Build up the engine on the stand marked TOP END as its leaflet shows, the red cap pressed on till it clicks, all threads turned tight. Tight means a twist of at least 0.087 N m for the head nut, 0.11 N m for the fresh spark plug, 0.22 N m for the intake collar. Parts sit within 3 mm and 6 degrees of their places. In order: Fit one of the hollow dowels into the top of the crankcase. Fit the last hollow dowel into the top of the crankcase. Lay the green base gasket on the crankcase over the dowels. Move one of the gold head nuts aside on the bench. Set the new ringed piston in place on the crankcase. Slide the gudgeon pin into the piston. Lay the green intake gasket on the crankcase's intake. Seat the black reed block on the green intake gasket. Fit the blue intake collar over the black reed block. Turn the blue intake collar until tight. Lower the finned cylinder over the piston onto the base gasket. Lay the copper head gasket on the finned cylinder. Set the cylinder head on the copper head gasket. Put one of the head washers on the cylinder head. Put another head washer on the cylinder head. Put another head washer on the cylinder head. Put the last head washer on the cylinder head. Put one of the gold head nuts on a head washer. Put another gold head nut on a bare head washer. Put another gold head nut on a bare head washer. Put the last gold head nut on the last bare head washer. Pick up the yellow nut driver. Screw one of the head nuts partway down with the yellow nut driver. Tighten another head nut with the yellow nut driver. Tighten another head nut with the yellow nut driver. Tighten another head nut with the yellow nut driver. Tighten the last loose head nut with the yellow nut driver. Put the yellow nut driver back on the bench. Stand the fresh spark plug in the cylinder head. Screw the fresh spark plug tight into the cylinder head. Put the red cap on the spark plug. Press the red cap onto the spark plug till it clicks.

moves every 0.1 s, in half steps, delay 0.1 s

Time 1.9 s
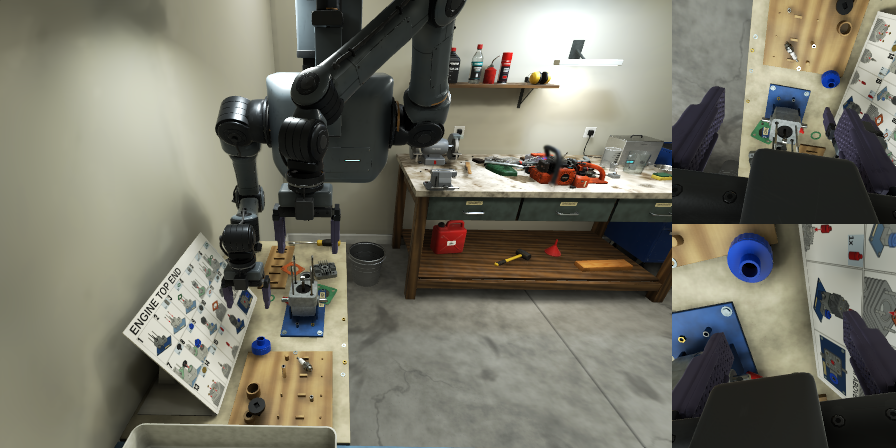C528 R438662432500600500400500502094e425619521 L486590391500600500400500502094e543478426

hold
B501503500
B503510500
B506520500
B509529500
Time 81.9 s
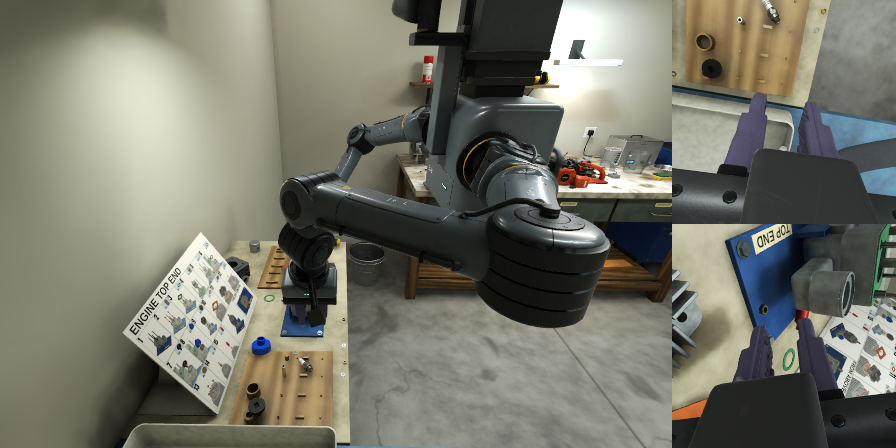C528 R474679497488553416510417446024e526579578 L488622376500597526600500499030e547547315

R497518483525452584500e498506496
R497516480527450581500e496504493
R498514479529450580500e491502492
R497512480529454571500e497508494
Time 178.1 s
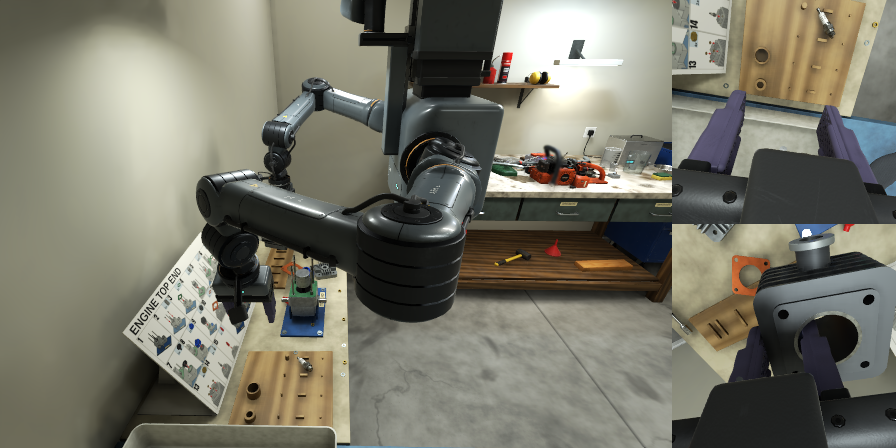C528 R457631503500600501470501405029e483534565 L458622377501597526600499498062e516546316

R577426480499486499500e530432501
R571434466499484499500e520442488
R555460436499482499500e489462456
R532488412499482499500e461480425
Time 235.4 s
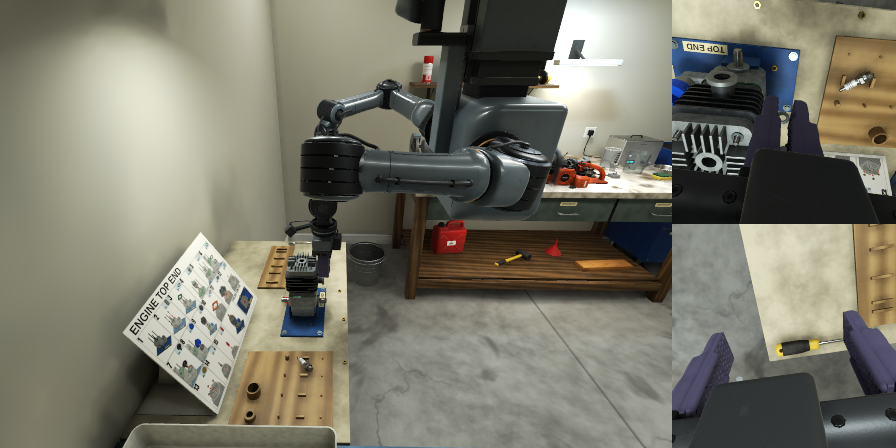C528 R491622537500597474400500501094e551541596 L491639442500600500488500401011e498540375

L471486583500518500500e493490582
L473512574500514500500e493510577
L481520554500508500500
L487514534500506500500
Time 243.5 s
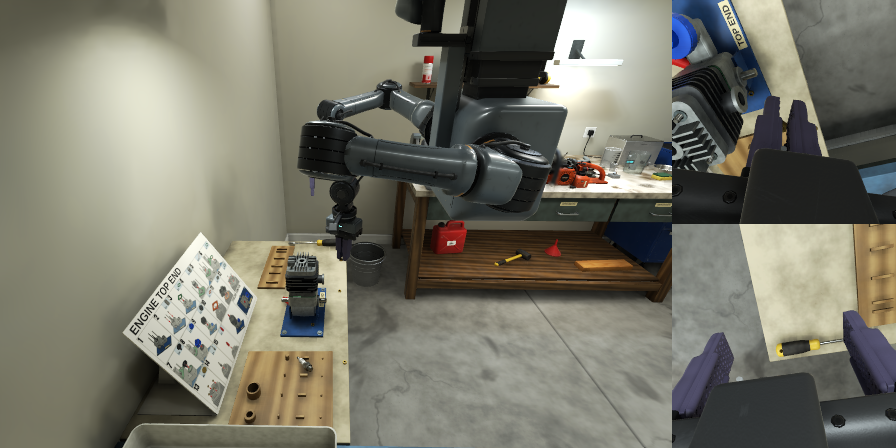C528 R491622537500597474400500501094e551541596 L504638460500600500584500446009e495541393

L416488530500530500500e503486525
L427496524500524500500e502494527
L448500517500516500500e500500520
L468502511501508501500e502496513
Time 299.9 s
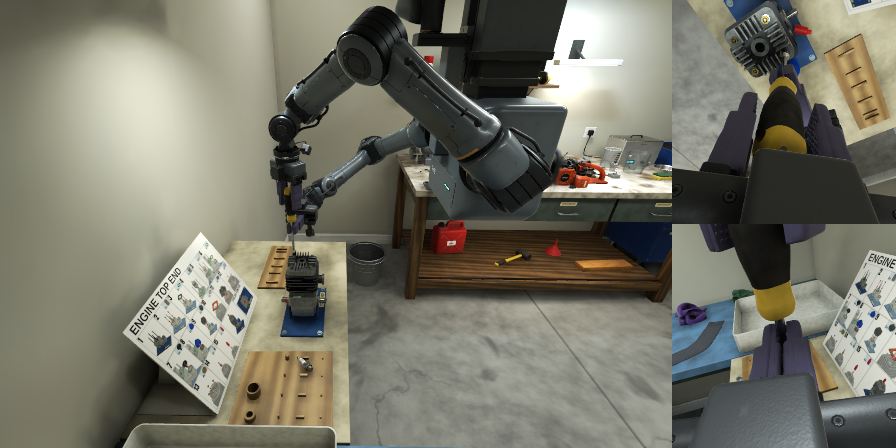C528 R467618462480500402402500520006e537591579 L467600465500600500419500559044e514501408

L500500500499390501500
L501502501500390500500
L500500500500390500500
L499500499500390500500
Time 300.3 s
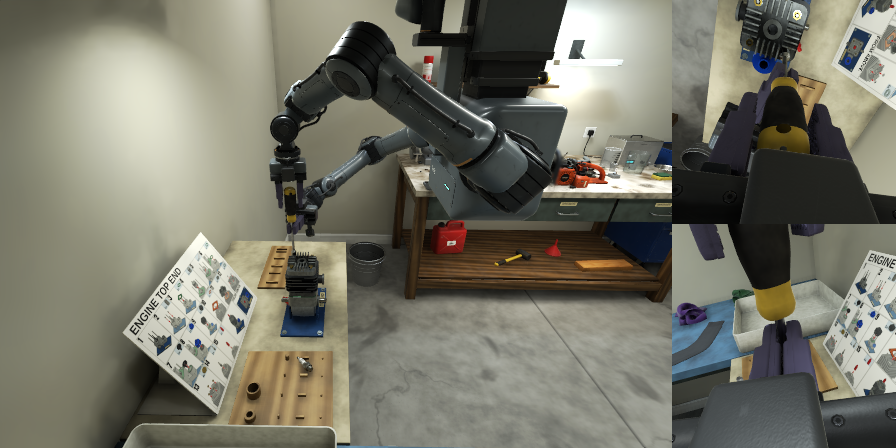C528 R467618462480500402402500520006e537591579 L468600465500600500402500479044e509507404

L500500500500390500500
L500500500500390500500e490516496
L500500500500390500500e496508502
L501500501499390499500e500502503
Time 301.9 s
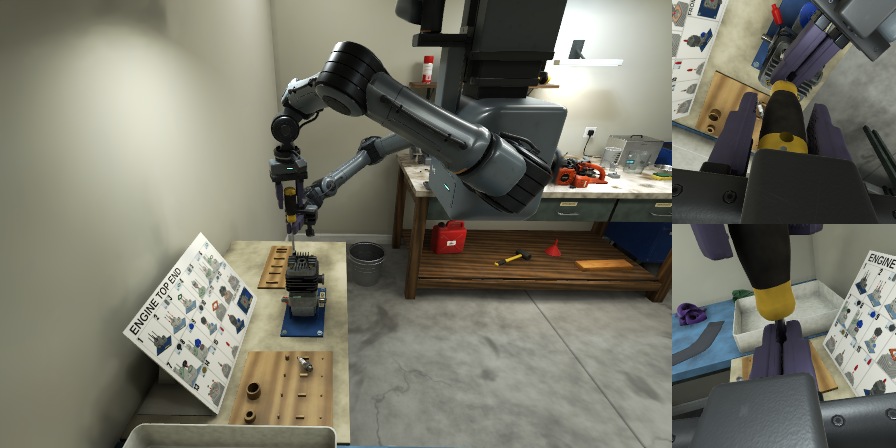C528 R467618462480500402402500520006e537591579 L467600465500600500591500540044e505513402

L500500500500390500500e499504499
L500500500500394500500e497506497
L500500500500414500500
L500500500500438500495
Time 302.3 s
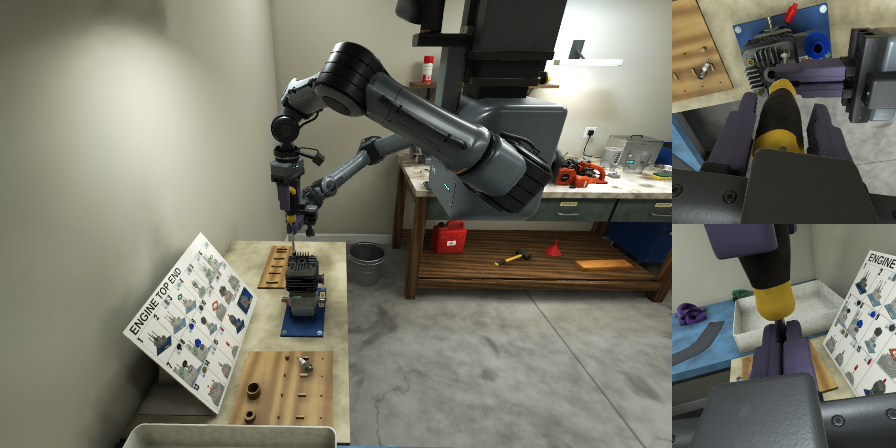C528 R467618462480500402402500520006e537591579 L467600465500600500532500595044e505514402

L500500500500466500500
L500500500500488500495
hold
L500500500500500500495
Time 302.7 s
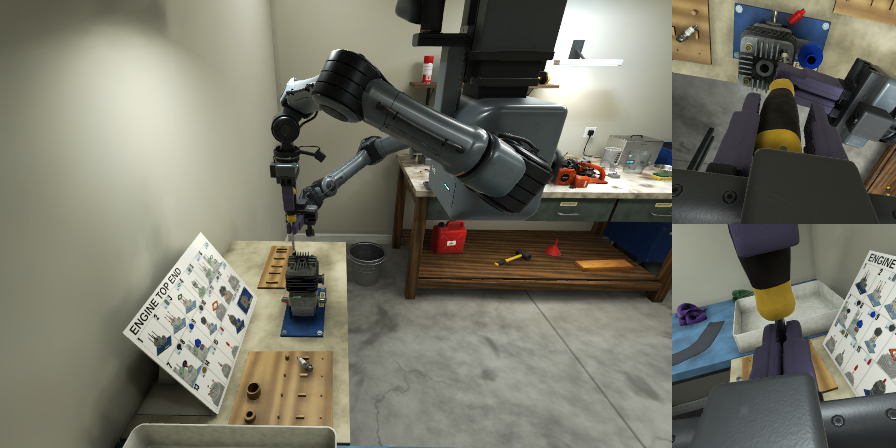C528 R467618462480500402402500520006e537591579 L467600465500600500502500600039e504516401

hold
L500500500500502500495
hold
L501500501500500500495
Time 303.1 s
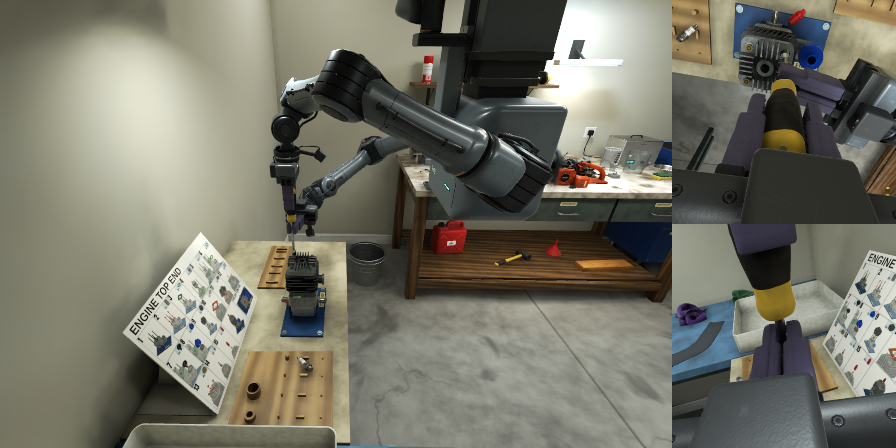C528 R467618462480500402402500520006e537591580 L467600465500600500503500600032e504516401

hold
L500500500501504499495
L500500500501524499500
L500500500500548500500
L501500501500578500504e513476507
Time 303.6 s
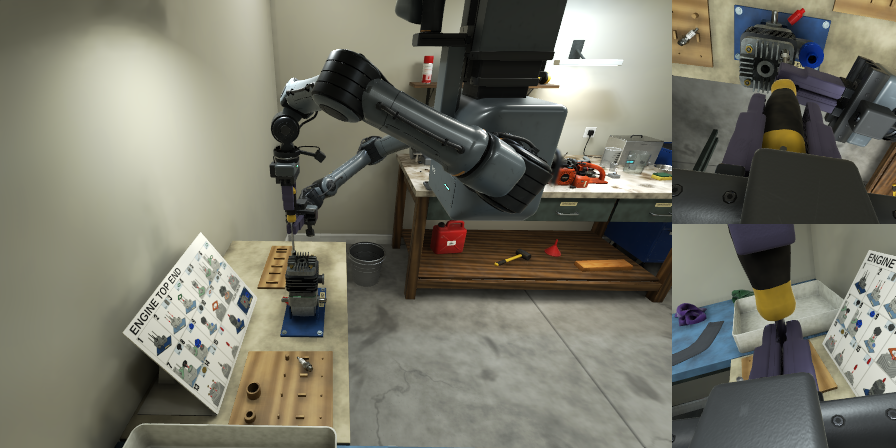C528 R467618462480500402402500520006e537591580 L467600465500600500510500600031e504516401

L501500501500600500500
L501500501500608500500
L500500500500610500500e517474511
L500500500499612499500
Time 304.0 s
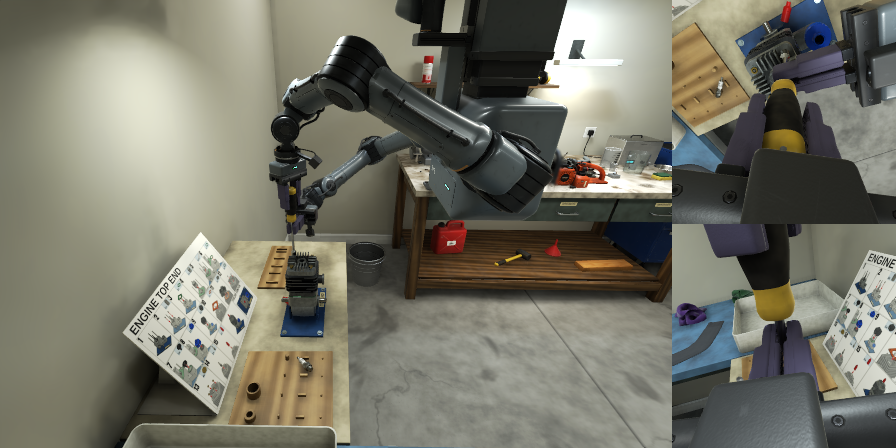C528 R467618462480500402402500520007e537591579 L467600465500600500571500571031e506511403

L501500499499610499500e522472515
L501500499500610500500
L501500499500610500500
L500500500497610500500e525474523
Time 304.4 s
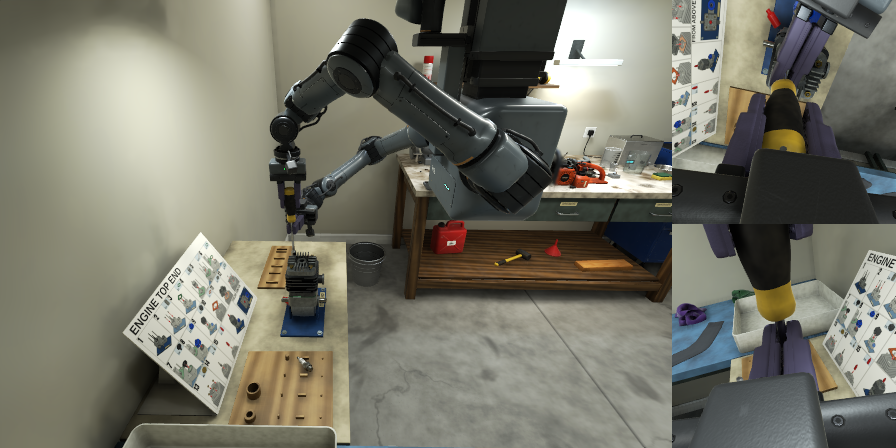C528 R467618462480500402402500520006e537591580 L468600465500600501600500495031e511505405

L499500499497612500500
L499500499499612501500e516484515
L499500499499610501500e504496507
L500500500499610501500e502500504
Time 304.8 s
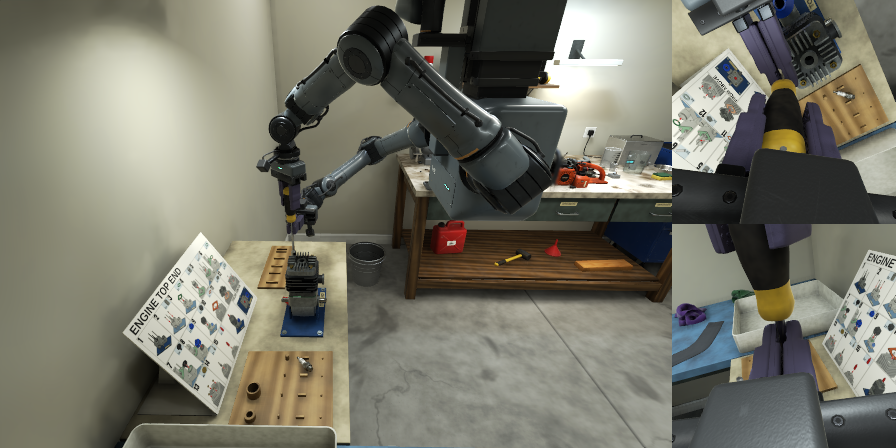C528 R467618462480500402402500520006e537591580 L468600465500600501563500422031e515500408

L499500499499610501500e503498506
L499500499499610501500e503496506
L497500500500612500500e502498504
L497500500500612500500e500500500
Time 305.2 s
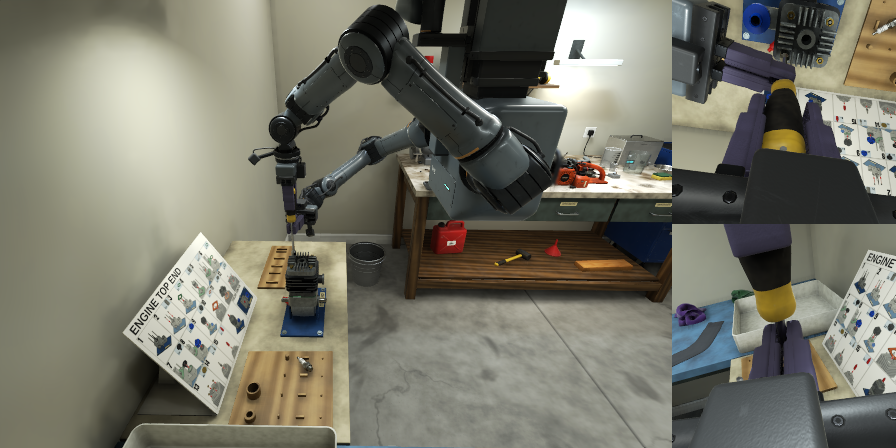C528 R467618462480500402402500520007e537591580 L468600465501600500485500401031e515500409

L500500500501610501500e499502499
L500500500501610501500e501498499
L499500501501612501500e500500500
L499500501501610501500e499500499
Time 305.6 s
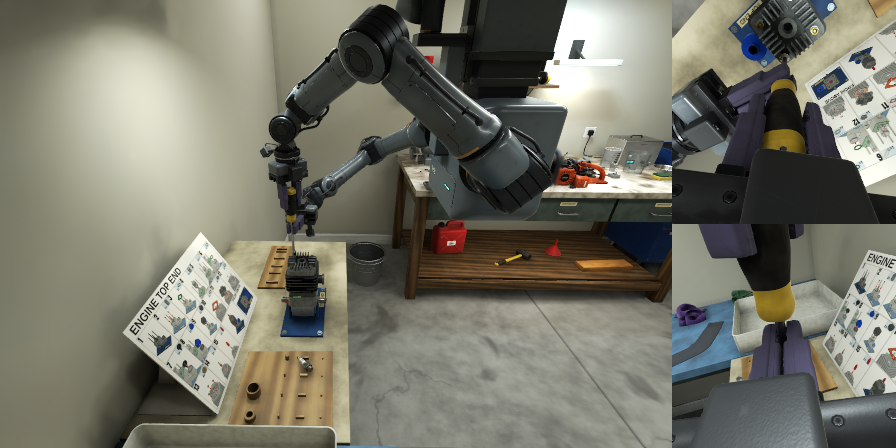C528 R467618462480500402402500520007e537591580 L468600465500600500416500446031e515500409

L499500501501610501500e499502499
L499500501501612499500e500500497
L499500501501612499500e501498499
L500500500503610500500e500498497
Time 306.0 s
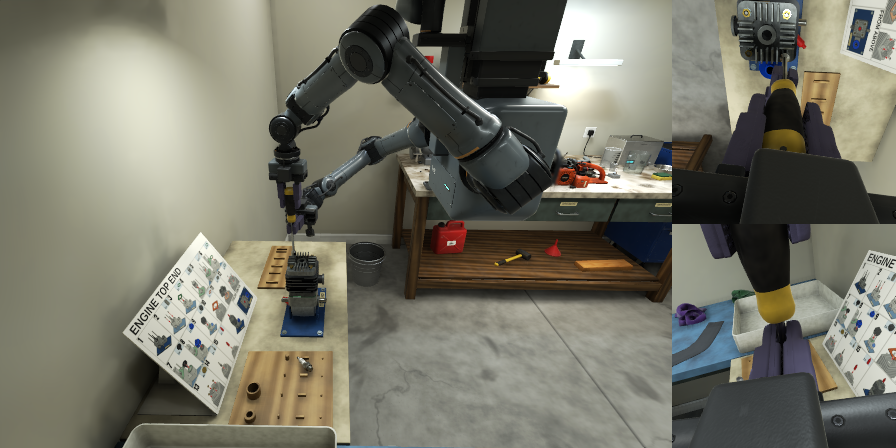C528 R467618462480500402402500520006e537591580 L467600465500600499403500526031e515500409

L500500500503610500500e498500496
L501500501501610499500
L501500501500608500500
L501500501500588500500
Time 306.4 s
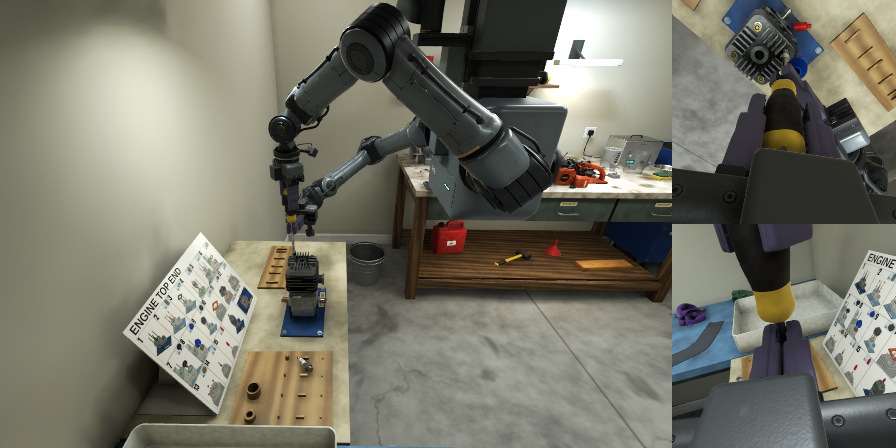C528 R467618462480500402402500520006e537591580 L467600465500600500454500589031e516499410

L500500500500564500500
L500500500500534500500
hold
hold
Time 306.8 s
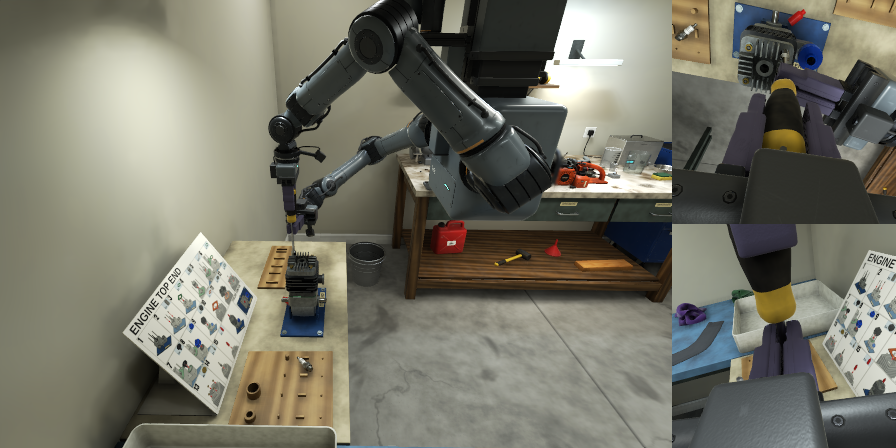C528 R467618462480500402402500520006e537591580 L467600465500600500502500600031e519496413

R500500500500498500511 L500502500500494500490
L500502500500488500500
L500502500500490500500
L500500500
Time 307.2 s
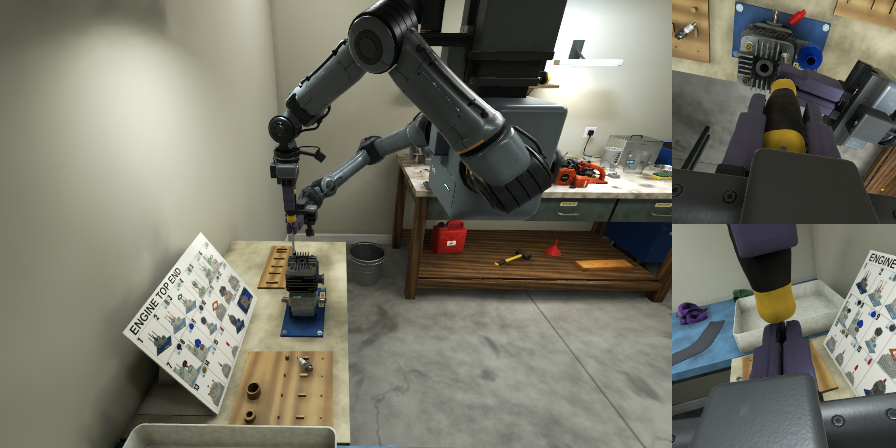C528 R467618462481500402402500519006e537591579 L467600465500600500498500600031e519497413

R500492500 L500492500
R500480500 L500480500
R499468501 L500468500
R500464500 L500462500500494500500
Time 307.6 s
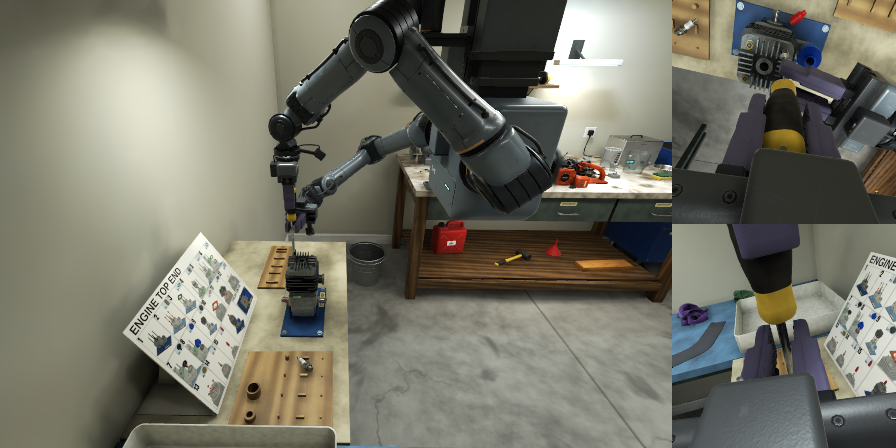C528 R467616462481500402402500519017e537590580 L467599465500600500497500600031e520496412

R501472499 L501470499500470500500
R504484496 L504482496500444500500
R506494494 L506492494500422500500
R507498493 L505498491500408500500
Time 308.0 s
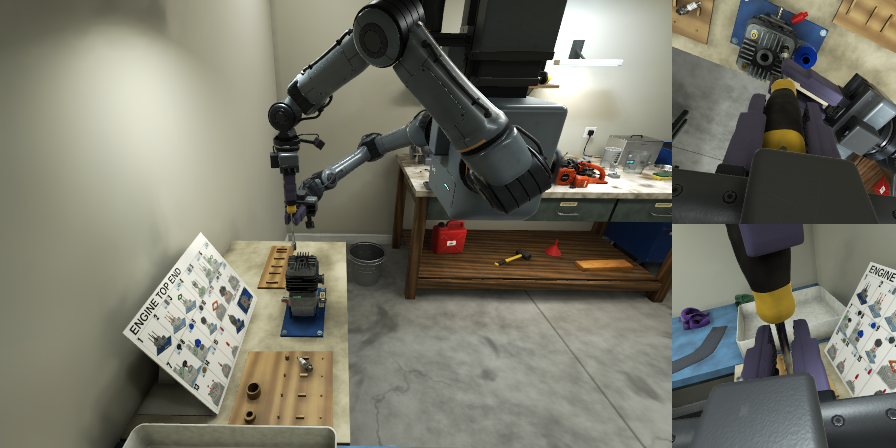C528 R468610462481500402402500519017e537588581 L468592464500600500474500597031e521494410

R507500493 L505500491500402500500
R505500491 L507500493500400500500
R505502491 L507500493500400500500
R507502493 L505500491500398500500
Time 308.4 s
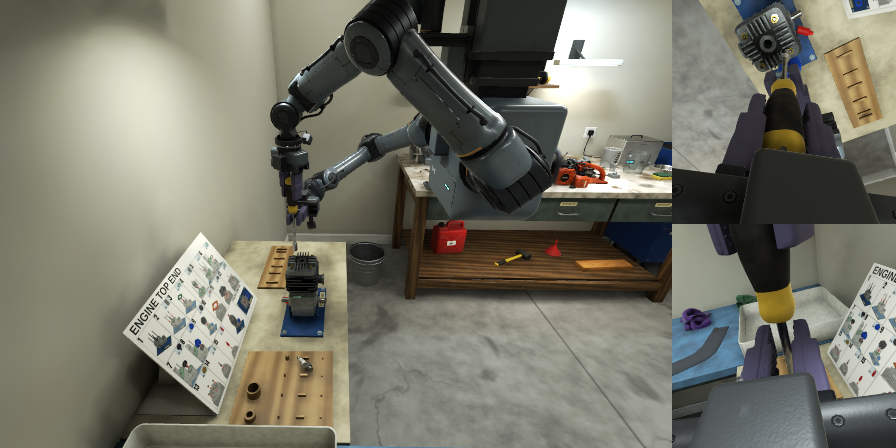C528 R469610460481500402402500519017e537589581 L469592463500600500417500555031e517497405

R507500493 L507500493500398500500
R508500491 L507500493500400500500
R507500490 L507500493500400500500
R505500491 L505500491500398500500
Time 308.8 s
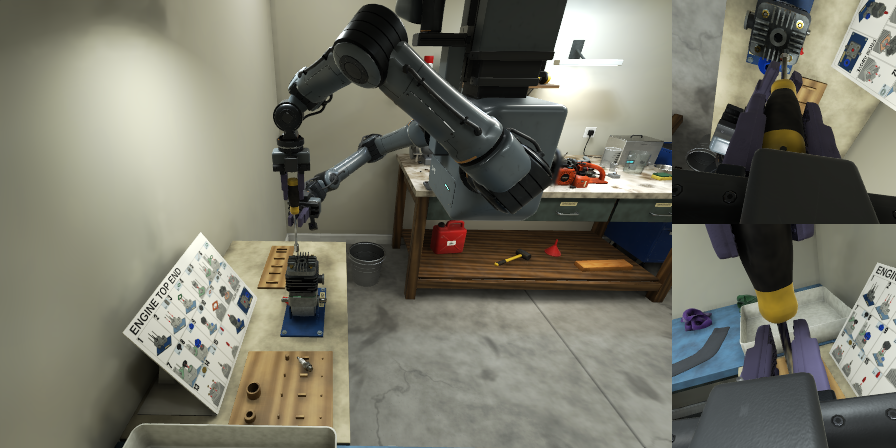C528 R471610458481500402402500519017e537589581 L471592461500600500402500482031e512502400

R507500493 L508500491500398500500
R507500493 L508500491500400500500e488516483
R507500493 L507500493500400500500e497504489
R505500491 L505500491500400500500e500500492
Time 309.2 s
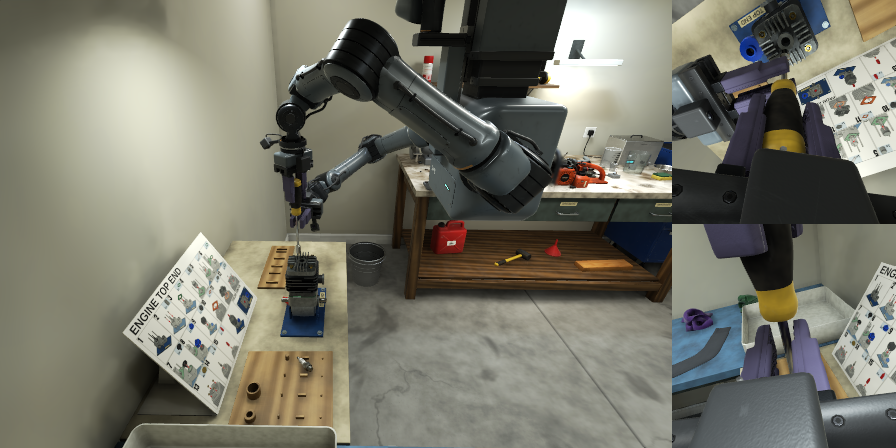C528 R472610457481500402402500519017e537590580 L472592459500600500442500419031e509506395

R507500490 L507500493500398500500e503496491
R508500491 L507500493500398500500e504494493
R507500493 L507498493500400500500e503496491
R507500493 L505498491500400500500e501498490
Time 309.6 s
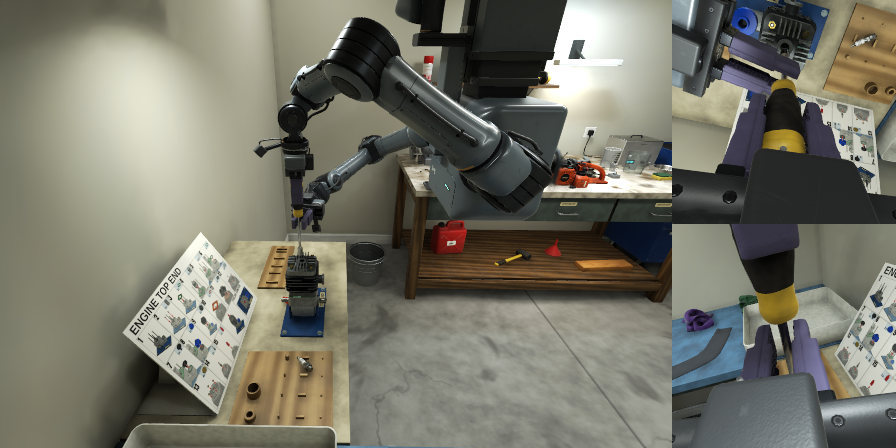C528 R474610455481500402402500519017e537591580 L474593457500600500515500401031e509506393

R507500493 L505500491500398500500e501500490
R507502493 L507500493500398500500e503498491
R505500491 L507500493500400500500e503498491
R505498491 L507500493500400500500e498502490
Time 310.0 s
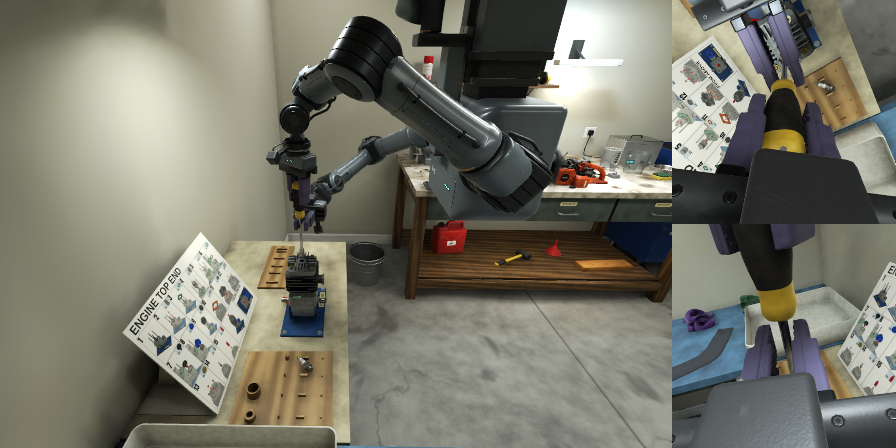C528 R475610453481500402402500519017e537591579 L475593456500600500579500439031e510505391

R507500493 L508500491500398500500e500500489
R507500493 L505500491500398500500e501498490
R505500491 L505500491499398499500e504496493
R505500491 L507500493500398500500e500502489
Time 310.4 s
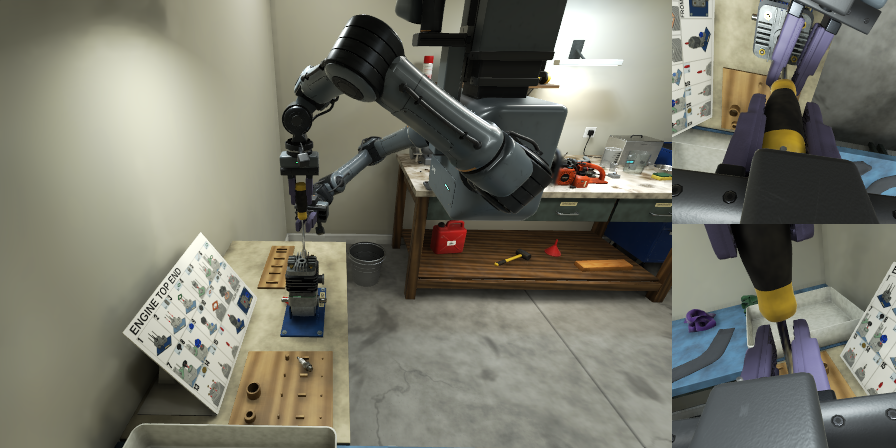C528 R477610451481500402402500519017e537592579 L477593454500600500599500511031e510505388

R507500493 L507498493500400500500e503498489
R507500493 L505498491500402500500e503498489
R507500493 L505500491500412500500e497506489
R506500494 L506500494500424500500e493512487
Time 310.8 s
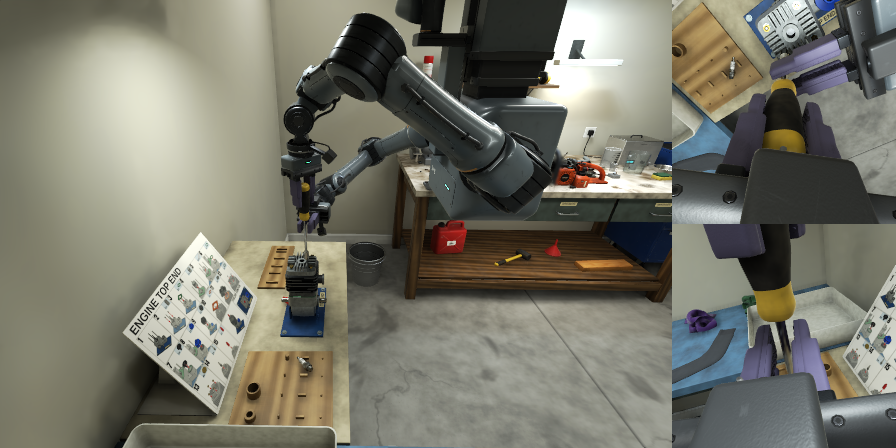C528 R478610450481500402402500519017e536592578 L478592452500600500564500577031e510505386

R503500494 L504500496500444500500e494512492
L503500497500464500500
R501500499 L501498499500482500500
hold
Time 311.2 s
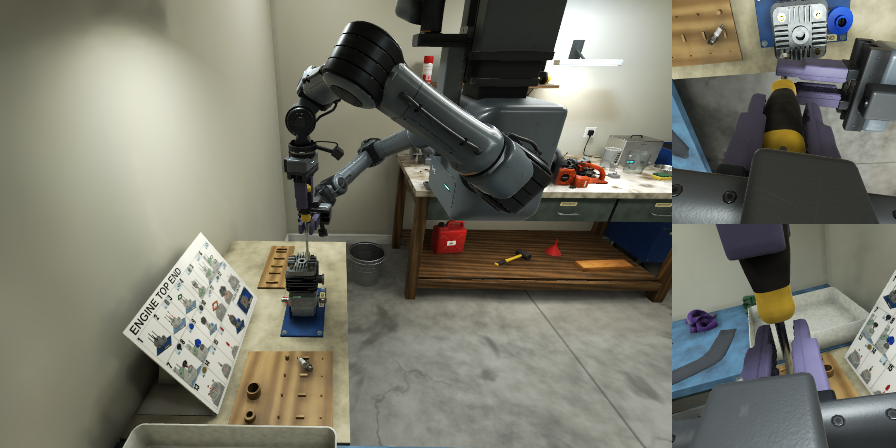C528 R479610448481500402402500519017e536593578 L479593451500600500526500597031e509508384

hold
hold
R503504500500500500503 L501506493504500498500
R507508498 L502512486510500498500
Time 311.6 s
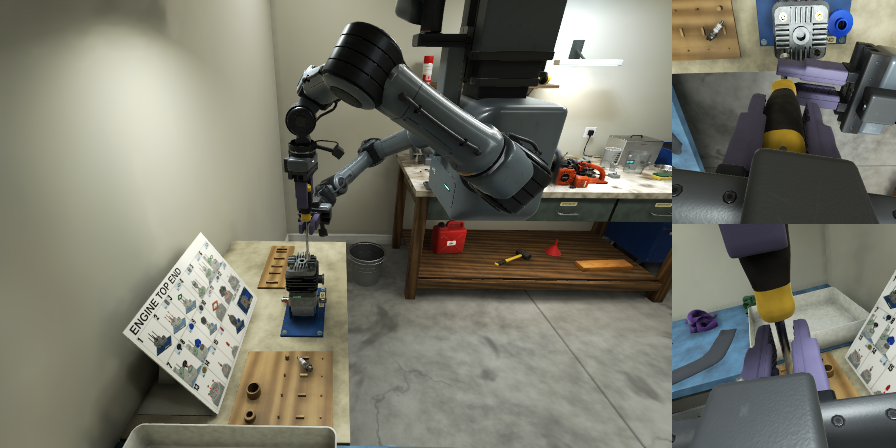C528 R479610448481500402402500519017e536593578 L479593451500600500523500597031e509508384

R507514496 L502518477513500498500
R507518496 L502520474516500498500
R506518497 L502518477513500498500
R506516497 L504514482510500498500
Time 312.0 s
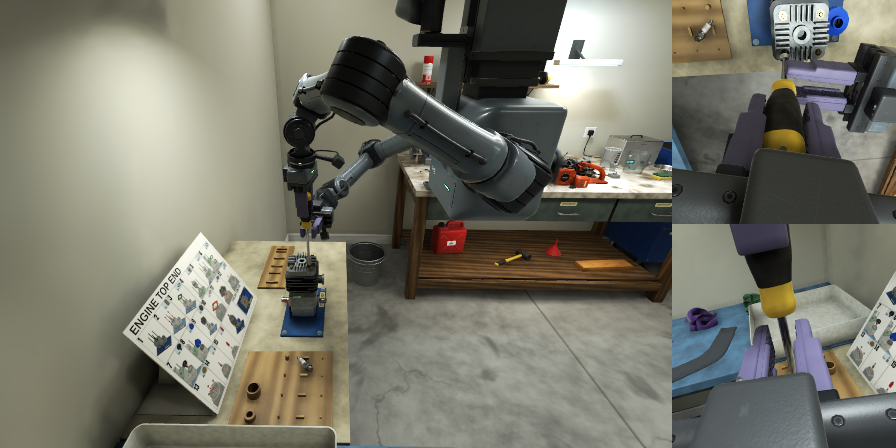C528 R480613448481500402402500519020e537594578 L480597446501599510523490597031e508512373

R501518501 L500508486510500498500
R500522503 L498506487508500497500
R500516503 L498506493504500498500
L499506499501508501500
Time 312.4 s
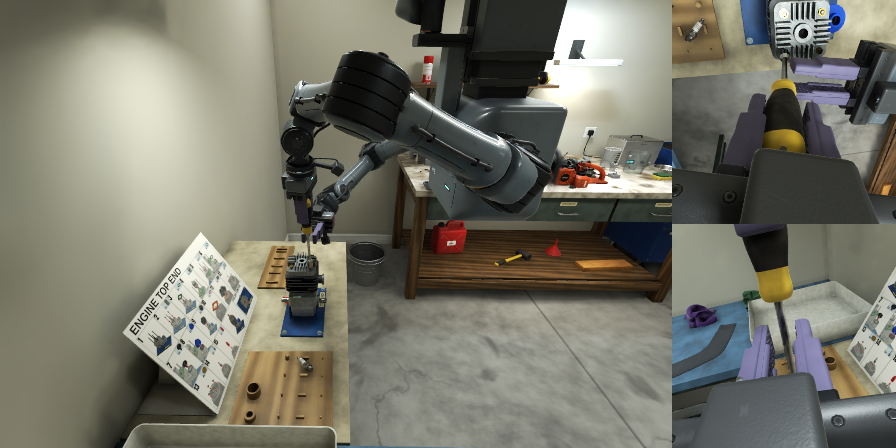C528 R481617448481500402402500519020e538596577 L480599443503599517523483596031e509516365

L500502506502542507500e503488506
L502502510503580514500
L503502511505598518500e506480511
L503504511506600517500e509482508
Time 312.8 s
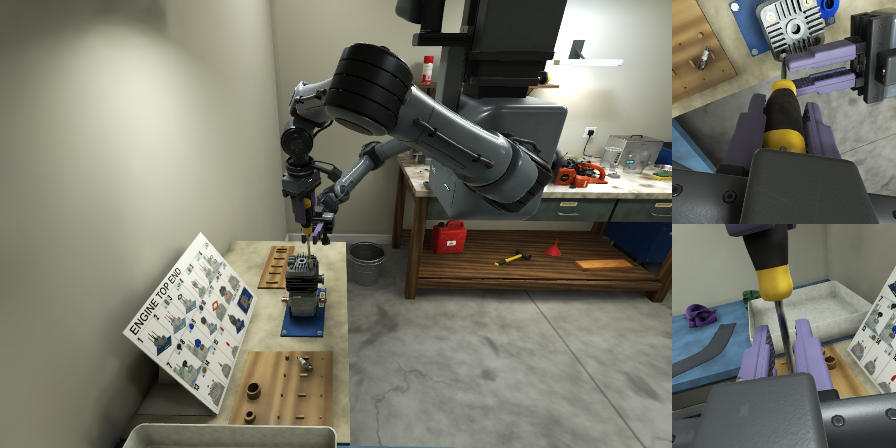C528 R481618448481500402402500519020e538596577 L480599444503599516560485579031e509514366

L502500507505600515500e509482505
L502498504505600515500
L501498501505600515500e510480504
L500500500506600517500
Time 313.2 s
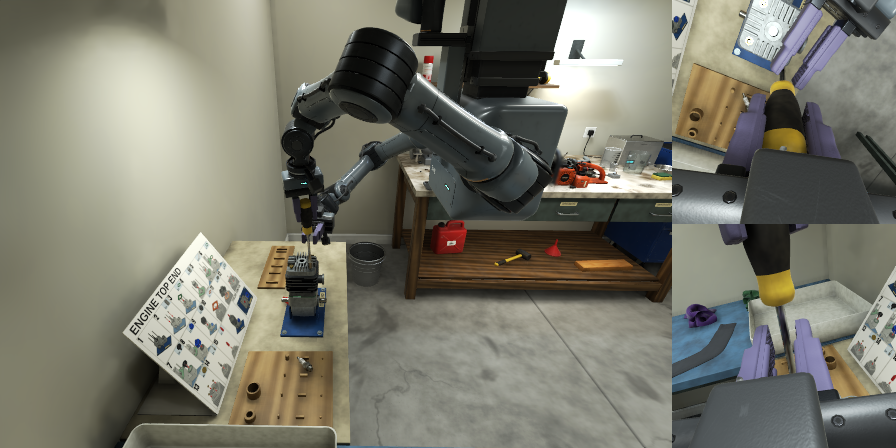C528 R481618448481500402402500519020e538596577 L480599445503598517599494515031e511510368

L499500499505600518500e513480507
L499498501505598518500
L499498501506598520500e513476510
L497498503506600520500
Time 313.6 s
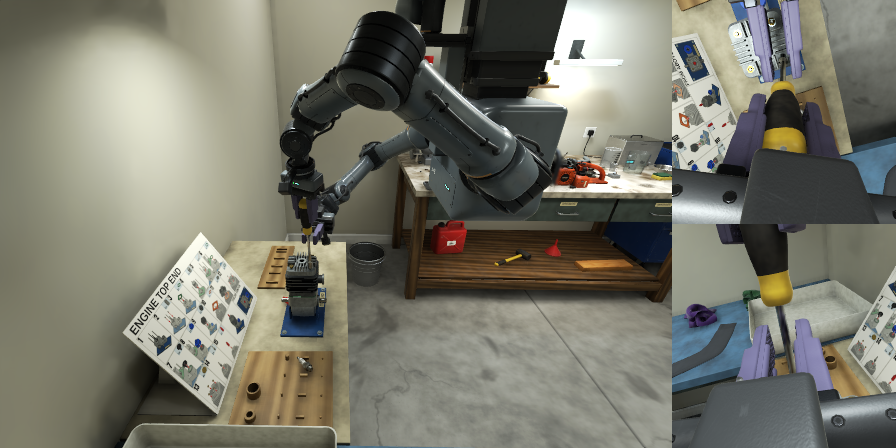C528 R481618448481500402402500519020e538596577 L481600445505598517582506443031e513506370

L497498503506600520500
L499498501508600521500e516480510
L499498499509600520500
L499498501509600520500e510490501
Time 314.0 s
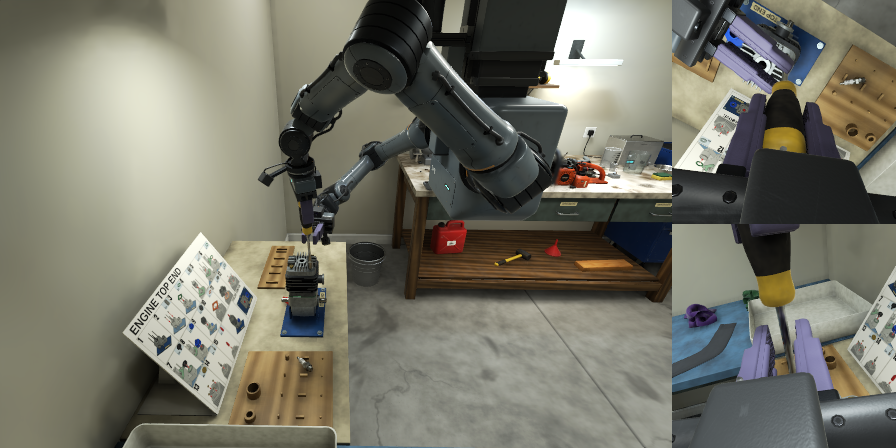C528 R481618448481500402402500519020e538596577 L481600445506599516519515403030e516501374

L497498506506600520500e504494504
L499498507506600520500
L499498510505600518500e502494513
L500498511500600517500e502492521
